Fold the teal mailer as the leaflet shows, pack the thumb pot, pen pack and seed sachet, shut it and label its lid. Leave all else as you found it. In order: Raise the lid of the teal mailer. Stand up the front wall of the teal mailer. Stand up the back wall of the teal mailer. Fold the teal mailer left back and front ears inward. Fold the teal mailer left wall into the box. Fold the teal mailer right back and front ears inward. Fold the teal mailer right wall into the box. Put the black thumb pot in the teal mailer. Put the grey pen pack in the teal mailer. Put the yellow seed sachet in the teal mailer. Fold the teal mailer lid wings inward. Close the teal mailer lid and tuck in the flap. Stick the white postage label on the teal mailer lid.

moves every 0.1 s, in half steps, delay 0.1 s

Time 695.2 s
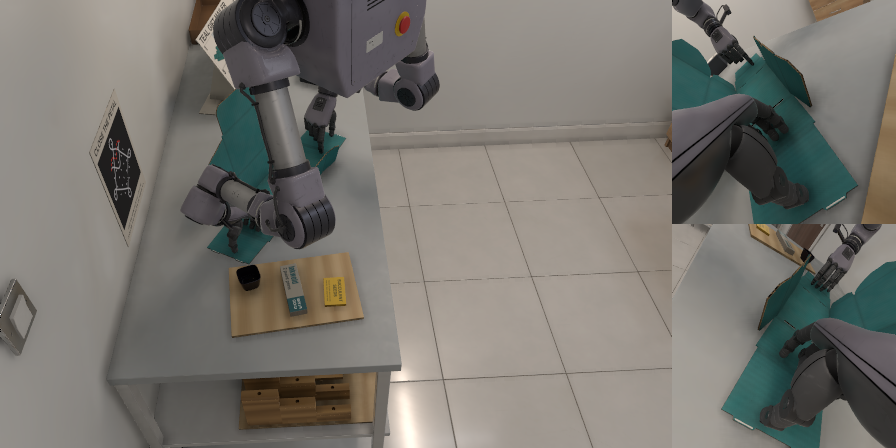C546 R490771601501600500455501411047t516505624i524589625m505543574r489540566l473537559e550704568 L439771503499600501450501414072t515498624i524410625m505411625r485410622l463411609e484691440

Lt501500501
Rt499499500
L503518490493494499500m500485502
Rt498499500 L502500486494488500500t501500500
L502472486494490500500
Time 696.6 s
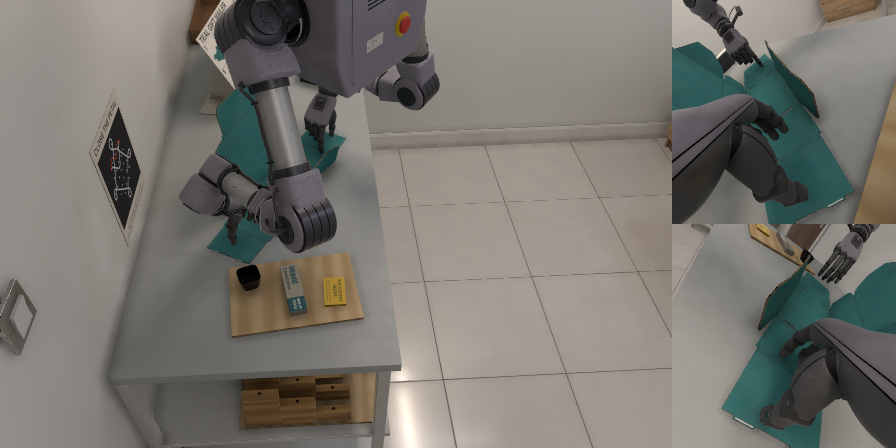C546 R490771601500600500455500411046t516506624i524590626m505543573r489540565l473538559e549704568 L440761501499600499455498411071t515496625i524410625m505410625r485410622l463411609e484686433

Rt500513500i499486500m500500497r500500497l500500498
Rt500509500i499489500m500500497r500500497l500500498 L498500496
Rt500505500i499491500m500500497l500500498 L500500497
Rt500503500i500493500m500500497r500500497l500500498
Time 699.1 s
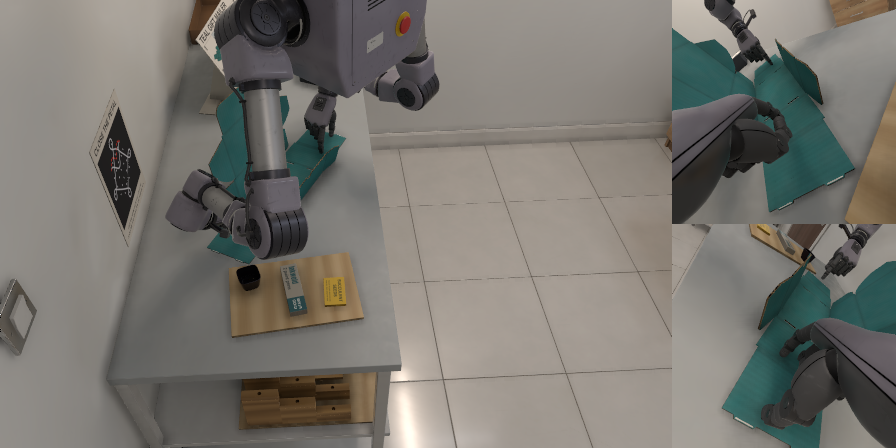C546 R490771601501600500455501411045t515506624i524589625m505544568r488541560l473539555e549704568 L431766498504599510460511409000t532422594i526390621m505460564r489463559l473464555e468682424

Ri500498501m500500502r500500502 L417522537518484494500
Rm500500502r500500502l500500502 L437518559510486498500
L475518573504490498500
Rr500500501 L510514566500492500500
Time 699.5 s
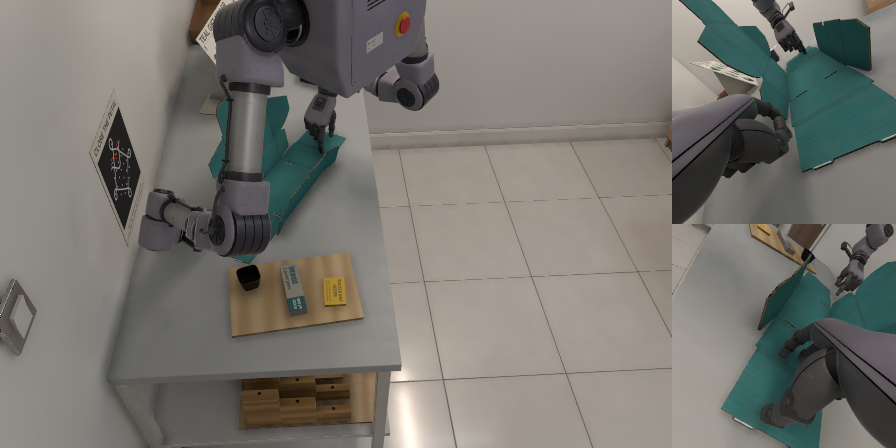C546 R490771601501600501456501410044t516507625i524590625m505544571r489541563l473538557e549704567 L413771505508597524473526407000t532422595i526390621m505460564r489463559l473464554e455688432

Rt500502500i500493501 L535506527499486502500
Rt499505499i499490500m500500497r500500498l500500498 L551498486499482502500
Rt500506499i499487500r500500497 L563494469497478500500
Rt500506500i499489500m500500497l500500498 L569490474496476502500
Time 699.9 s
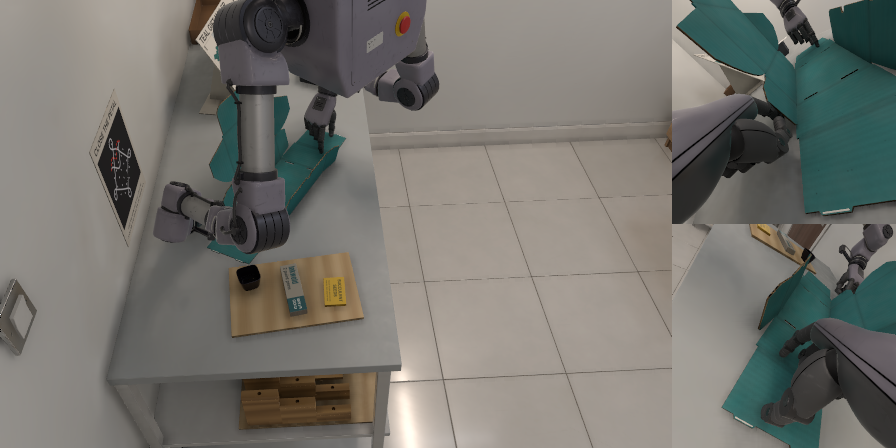C546 R490771601501600500456501410044t516507625i524590626m505544571r489541563l473538557e549704568 L419773513505597525482526405000t532422595i526390621m505460564r489463559l473464554e464691436

Rt500504501i500492501m500500497r500500497l500500498 L576484488493476502500
Rt500502501i500494501m500500497l500500498 L584482506492474501500
Rt500501500i500495500m500500498r500501499l500501498 L584486534499474502500
Ri500496500m500500501l500501500 L573496559507474501500
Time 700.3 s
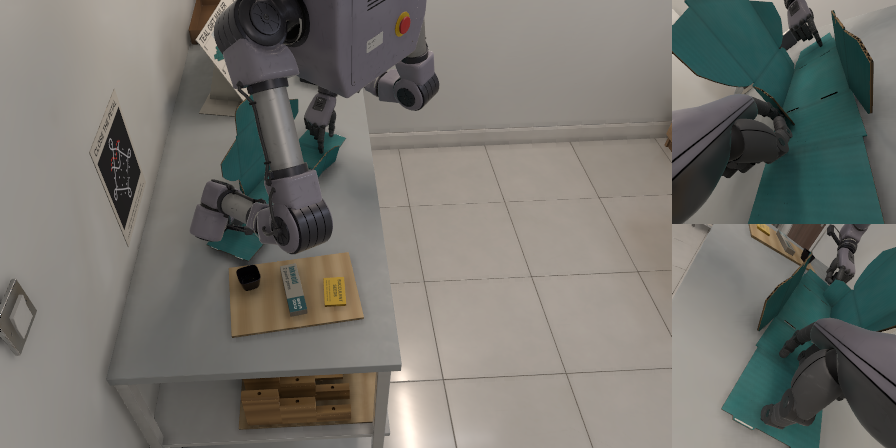C546 R490771601501600500455501410045t515507625i524589625m505544567r489541559l473538554e549704568 L435770510500598521500521402000t532422595i526390622m505460564r489463559l473464554e487686434

Rt500499500i500497500m500500503r500500502l500500501 L548510580514472502500i500499499
Rr500499503l500499502 L523520585516472503500i500498499
Ri500497501m500500503l500499502 L497516566510480503500
Rr500500502l500500502 L487510544504488501500
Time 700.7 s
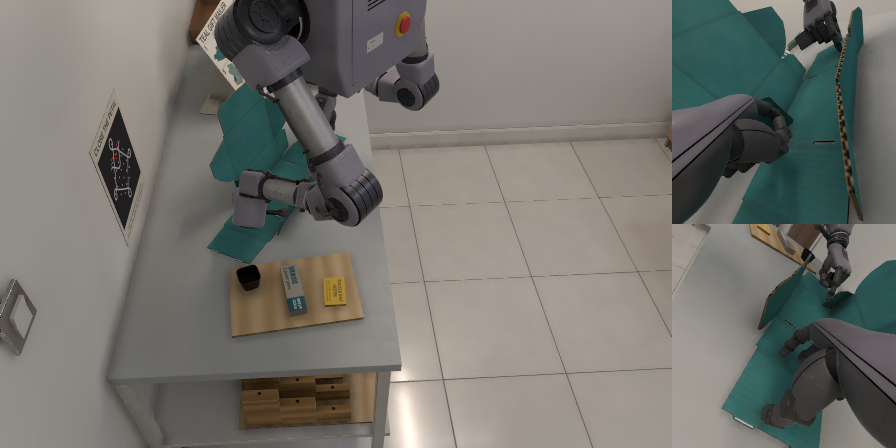C546 R490771601501600501455501411045t515507624i524590625m505544569r489541561l473538555e549704567 L445771526494596528520529407000t532422595i526391622m505460564r489463559l473464554e507687453

Rm500500502r500500502l500500502 L489504517i500498499
Rt500498500i500497501m500500502 L497502503
hold
Rr500500501l500500501
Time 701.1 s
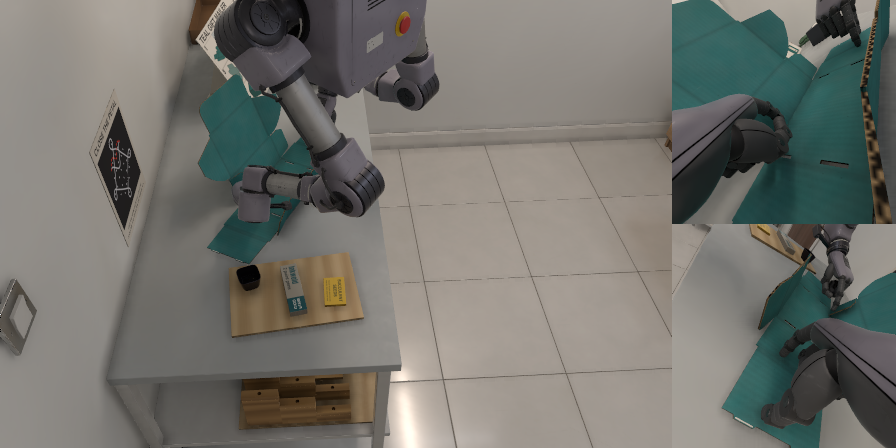C546 R490771601501600501455501410045t516507624i524590625m505544571r489540564l473538557e549704568 L443772532492595530525531408000t532422595i527389621m505460564r489463559l473464554e508689459

Rm500500501
L502498488498502499500
L512492461494510498500
L517486433491518498500
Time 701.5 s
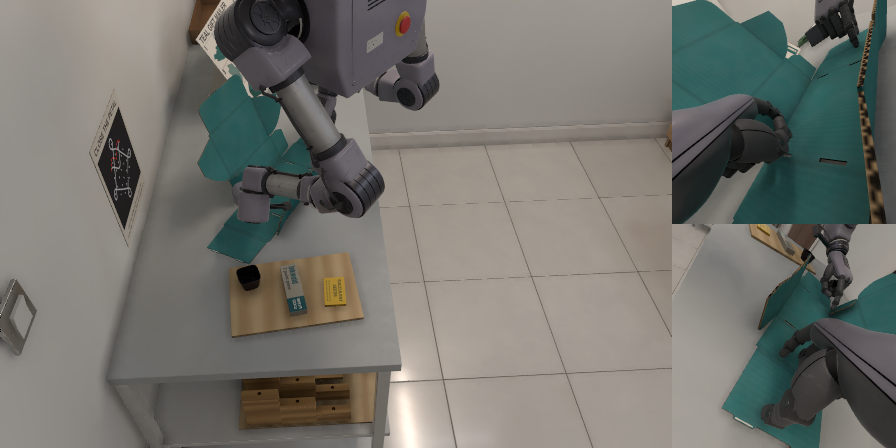C546 R490771601501600500455501410044t516507624i524590625m505543573r489540564l473538558e549704568 L444772531493595529524530408000t532422595i527389621m505460564r489463559l473464554e507689458

L499478423488522498500i500500501
L474472428488526498500i500501501
Ri500498500 L451472438490528499500
L448478453494522500500
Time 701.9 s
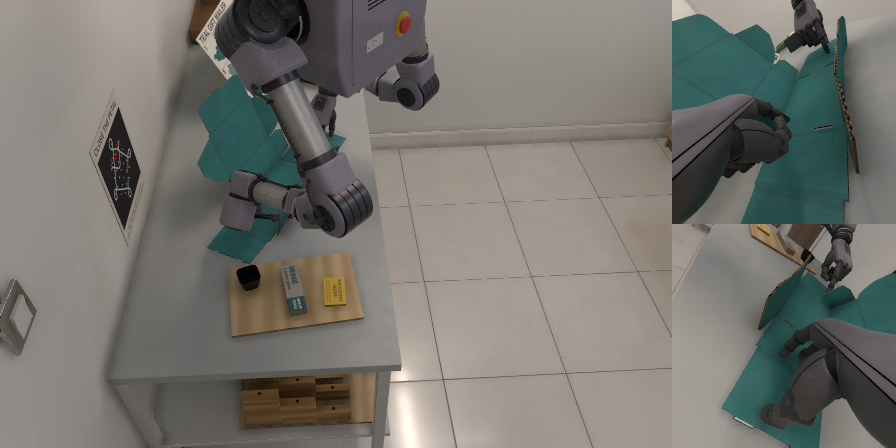C546 R490771601500600500455500410045t516507624i524590625m505543573r489540564l473538558e549704568 L442767515498597522507522403000t532422595i527389621m505460564r489463559l473464554e501685442

L467488474497512500500
L491498492
hold
hold
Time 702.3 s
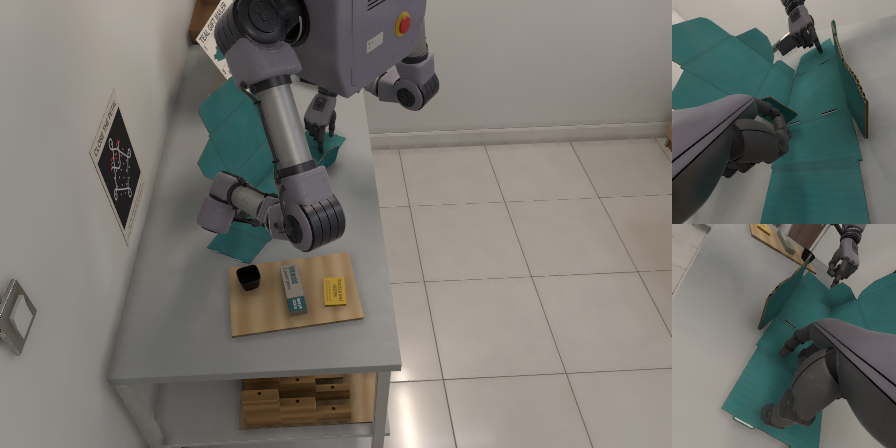C546 R490771601501600501456501410045t516507624i524590625m505543573r489540564l473538558e549704568 L437765510500598520499520402000t532422595i526390622m505460564r489463559l473464554e488684432

L484508457500506500500
L473518417500514500500
L499518408500512500500
L540514424501508498500
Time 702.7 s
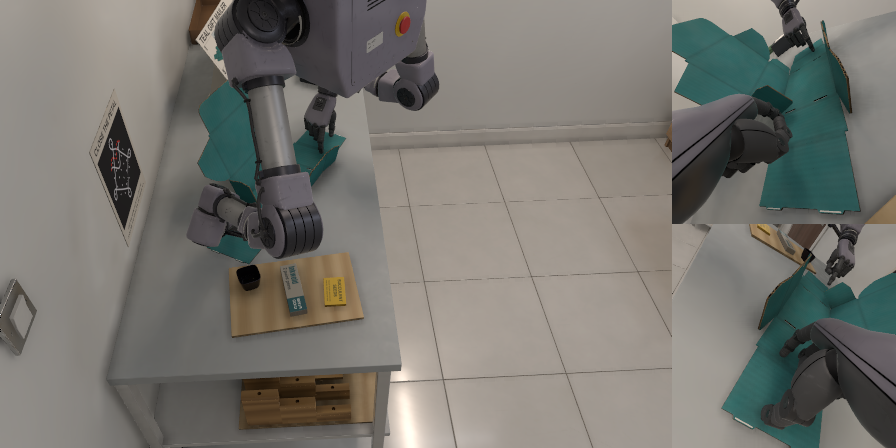C546 R489771601501600501456501410045t516507624i524590625m505543573r489540564l473538558e549704568 L433767499501598520493520402000t532422595i526390622m505460564r489463559l473464554e479679423

L573514436500508500500
L582514446500508500500
L590516468500506500500
L582516496500506500500
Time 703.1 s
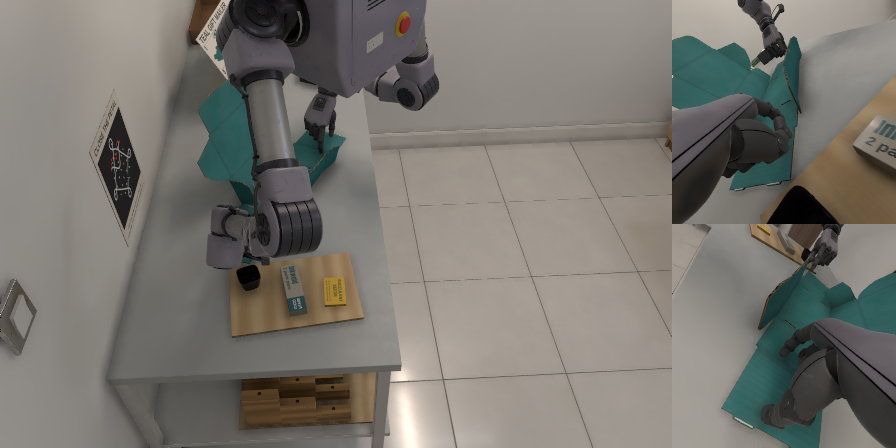C546 R490771601501600501456501410045t516507624i524590625m505543573r489540564l473538558e549704568 L449770487502598521488521403000t532422595i526390622m505460564r489463559l473464554e480669415

L545516527498508499500
L503512547498508499500
L464500546500506500500
L446490536500506500500
